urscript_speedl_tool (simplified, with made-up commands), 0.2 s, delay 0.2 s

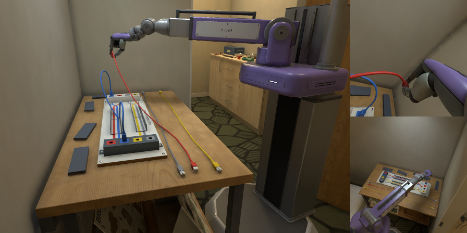R -305 108 1189, -44 88 17, -86 -47 20, 0, tips 15 36 122, 16 59 122, 7 32 70, -8 29 64, -17 31 56. Base. Camera 349, 0 35 94, 100 0 0

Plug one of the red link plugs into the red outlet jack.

speedl(in_tool([-0.008, -0.042, 0.055, -0.05, 0.31, 0.63]), a=5)
rq_move(255)
set_thumb([0.000, 0.000, 0.000])
set_index([0.000, 0.000, 0.000])
set_middle([0.000, 0.000, 0.000])
set_ring([0.000, 0.000, 0.000])
set_little([0.000, 0.000, 0.000])
set_base([0.000, 0.000, 0.00])
